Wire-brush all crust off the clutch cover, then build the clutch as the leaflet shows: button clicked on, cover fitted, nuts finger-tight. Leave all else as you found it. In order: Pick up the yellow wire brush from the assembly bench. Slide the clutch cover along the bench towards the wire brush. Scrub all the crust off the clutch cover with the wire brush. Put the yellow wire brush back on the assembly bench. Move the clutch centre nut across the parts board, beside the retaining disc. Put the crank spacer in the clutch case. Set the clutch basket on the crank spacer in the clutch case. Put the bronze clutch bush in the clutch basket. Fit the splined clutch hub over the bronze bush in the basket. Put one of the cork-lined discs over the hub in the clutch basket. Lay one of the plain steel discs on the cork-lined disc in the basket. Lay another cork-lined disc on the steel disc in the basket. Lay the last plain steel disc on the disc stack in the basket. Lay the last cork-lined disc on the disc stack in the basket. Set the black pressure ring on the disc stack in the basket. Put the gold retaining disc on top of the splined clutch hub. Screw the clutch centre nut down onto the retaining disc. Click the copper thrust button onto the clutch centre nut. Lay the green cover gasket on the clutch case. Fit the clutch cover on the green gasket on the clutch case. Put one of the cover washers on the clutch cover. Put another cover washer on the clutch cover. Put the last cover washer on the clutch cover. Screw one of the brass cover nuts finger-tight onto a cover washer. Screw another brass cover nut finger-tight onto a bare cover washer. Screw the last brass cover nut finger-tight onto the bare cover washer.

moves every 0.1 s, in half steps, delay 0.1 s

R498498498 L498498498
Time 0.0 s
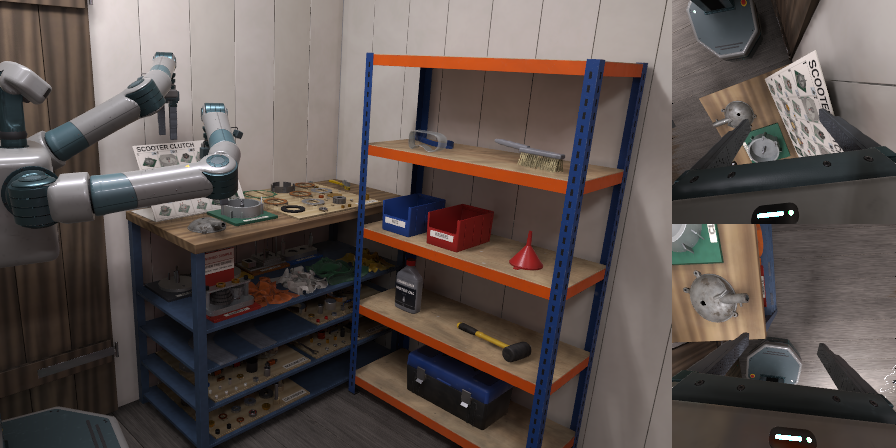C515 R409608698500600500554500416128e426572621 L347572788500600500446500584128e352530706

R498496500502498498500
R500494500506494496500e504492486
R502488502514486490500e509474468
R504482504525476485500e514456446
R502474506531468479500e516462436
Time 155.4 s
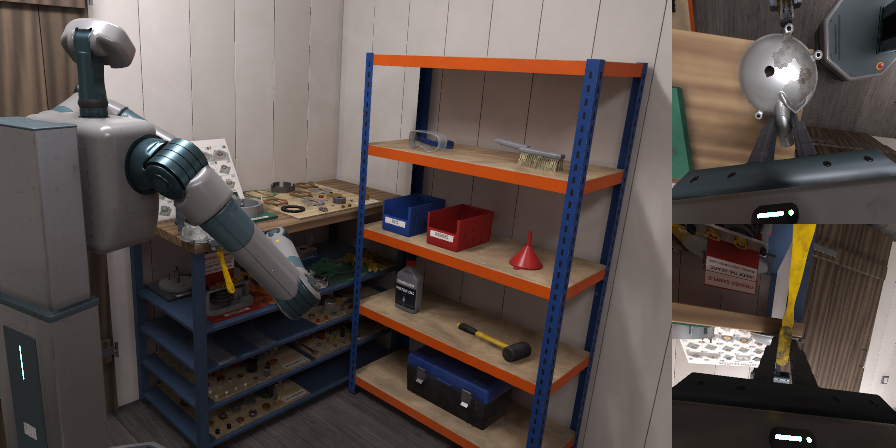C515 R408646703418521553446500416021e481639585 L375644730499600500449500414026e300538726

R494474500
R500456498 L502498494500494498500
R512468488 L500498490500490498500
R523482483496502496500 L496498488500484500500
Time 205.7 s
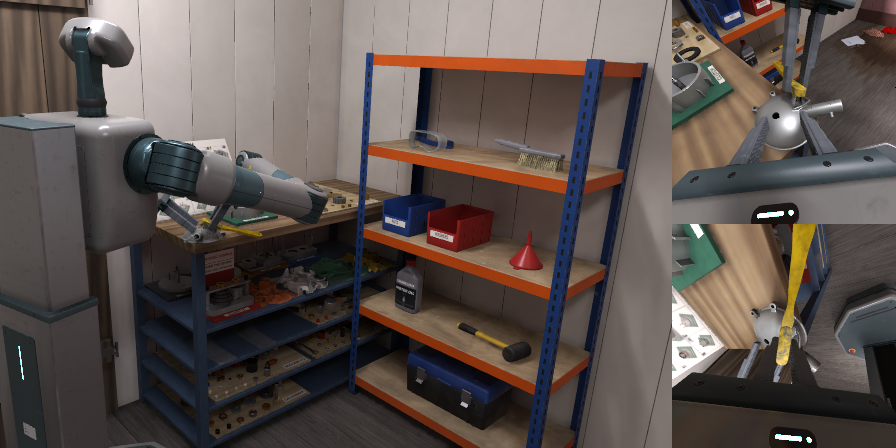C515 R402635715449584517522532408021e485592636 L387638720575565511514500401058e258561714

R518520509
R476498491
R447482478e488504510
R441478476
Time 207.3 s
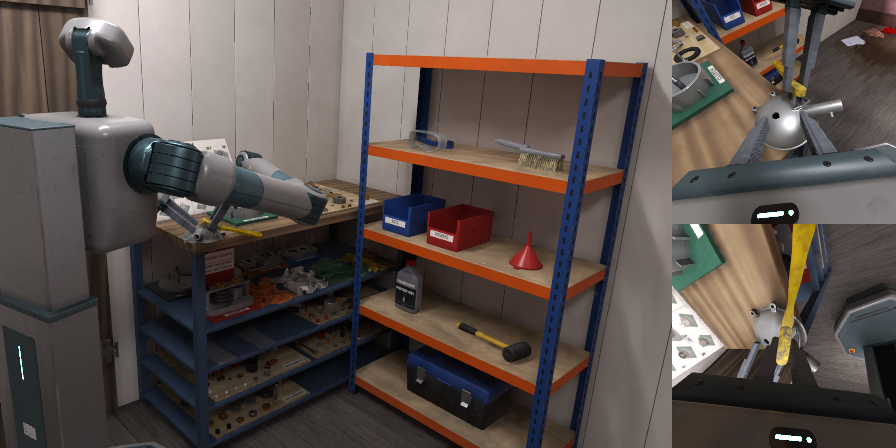C515 R402635715449584517522532408021e484593635 L387638720575565511514500401059e258561714

hold
hold
R518520509
R534528515
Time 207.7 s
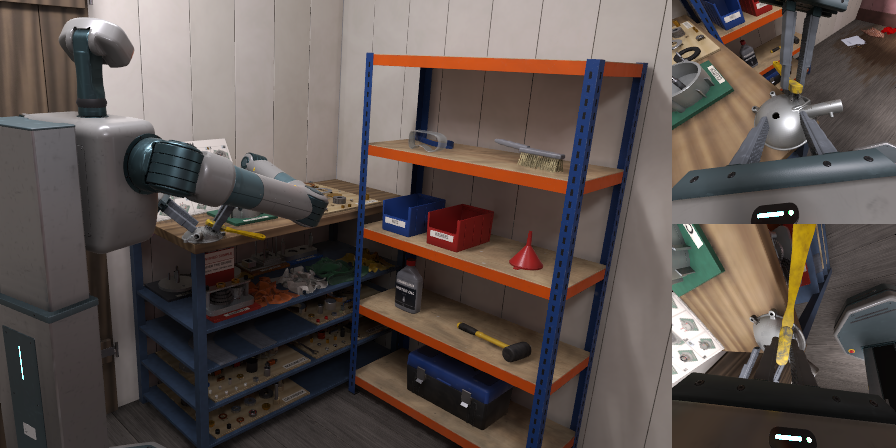C515 R404636716448584517522532408021e485594635 L387638720575565511514500401059e258561714

R514518506
R478498491
R447482478
R441478476
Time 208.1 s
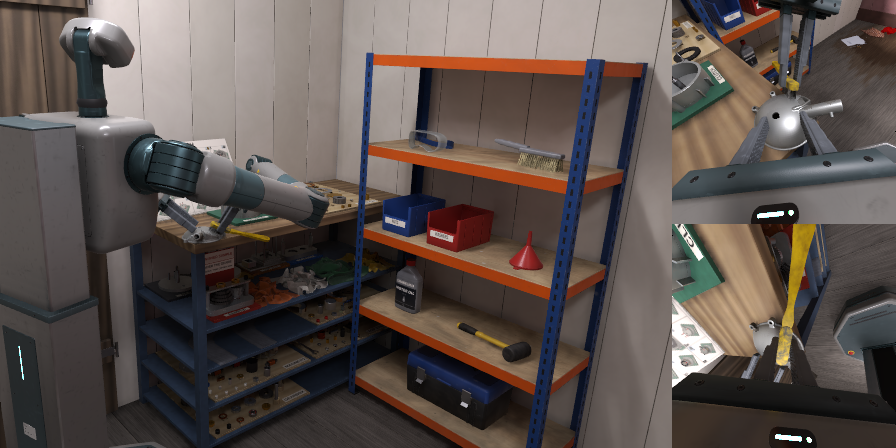C515 R407638718448584517521532408021e485594634 L387638720575565511514500401058e258561714

R472496489
R514518508
R543532519
R551536522
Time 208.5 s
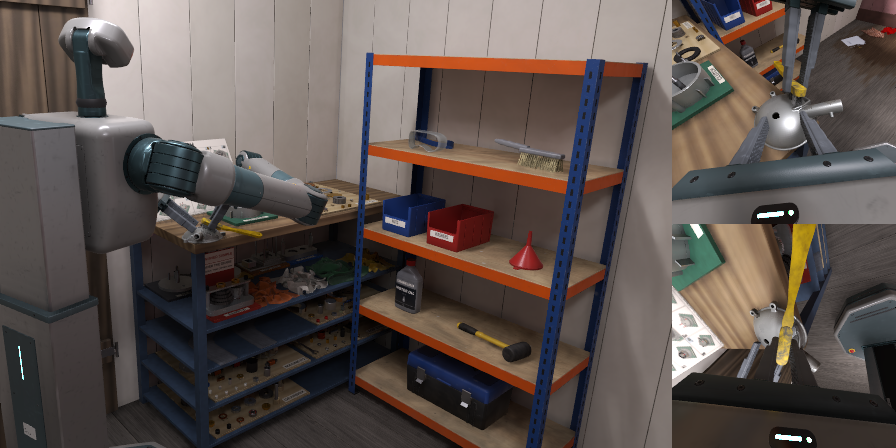C515 R402635715449584517522532408021e484593636 L387638720575565511514500401059e258561714

R518520509
R482498493
R474482485
R486476486500502500500
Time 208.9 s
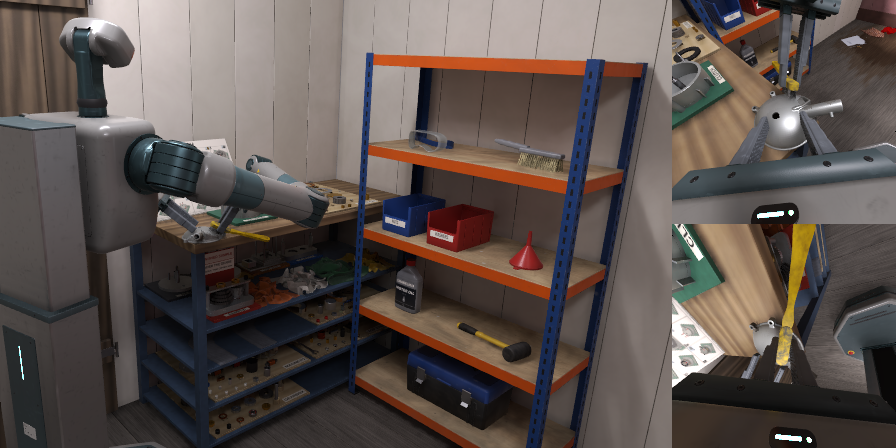C515 R407638718448584517522532408021e485594634 L387638720575565511514500401059e258561714

R502476490496510500500
R508478490492520498500
R502484490488530496500
R496492490488536494500
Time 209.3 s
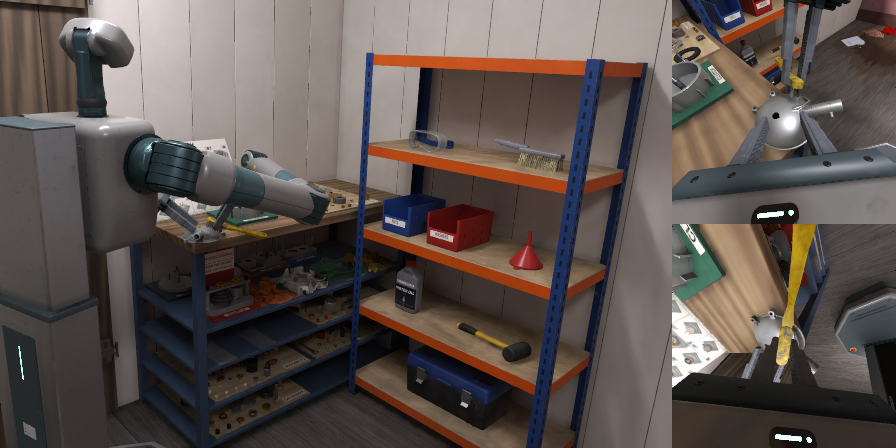C515 R405634716450585518517530406021e486592634 L387638720575565511514500401059e258561714

R494494490486540494500
R494496490486540494500
R492496490486540494500
R492496490486538494500
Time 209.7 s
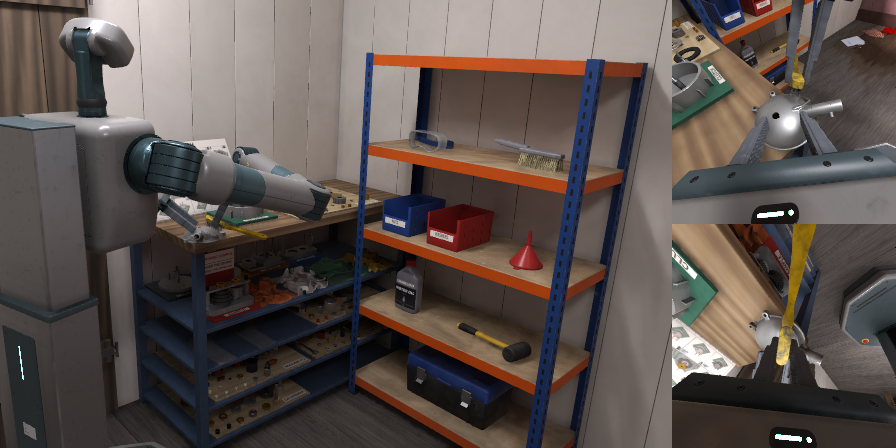C515 R404632714458588522494522403021e486589635 L387638720575565511514500401059e258561714

R492496490486540492500
R492496490486540492500
R492496490486540492500
R492496488486540494500
